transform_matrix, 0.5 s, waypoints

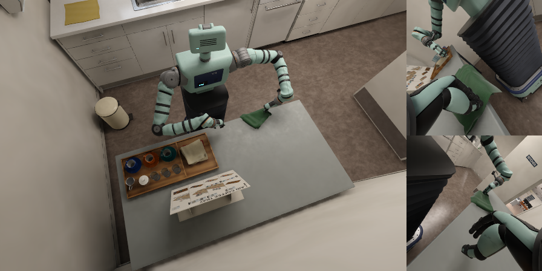R 329 -8 906, 0 1 -100, 0 100 1, 25, tips 13 20 104, 18 58 105, 3 58 105. L 294 391 852, 0 0 -100, 0 100 0, 0, tips 11 -40 103, 18 -37 104, 4 -39 104. Base. Camera 838 -266 2066, -38 11 -92, 32 95 -2
right matrix: -1.000 -0.001 -0.004 0.329 -0.001 1.000 0.006 -0.008 0.004 0.006 -1.000 0.906; gripper: 0.025; thumb: 0.013 0.020 0.104; index: 0.018 0.058 0.105; middle: 0.003 0.058 0.105
left matrix: -1.000 -0.004 0.003 0.294 -0.004 1.000 0.001 0.391 -0.003 0.001 -1.000 0.852; gripper: 0.000; thumb: 0.011 -0.040 0.103; index: 0.018 -0.037 0.104; middle: 0.004 -0.039 0.104
base: 0.000 0.000 0.000

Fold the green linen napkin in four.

right matrix: -1.000 -0.001 -0.004 0.329 -0.001 1.000 0.007 -0.009 0.004 0.007 -1.000 0.906; thumb: 0.012 0.020 0.105; index: 0.018 0.057 0.105; middle: 0.003 0.058 0.106
left matrix: -1.000 -0.025 0.001 0.298 -0.025 1.000 0.002 0.392 -0.001 0.002 -1.000 0.851; thumb: 0.015 -0.062 0.091; index: 0.015 -0.022 0.095; middle: 0.004 -0.031 0.100
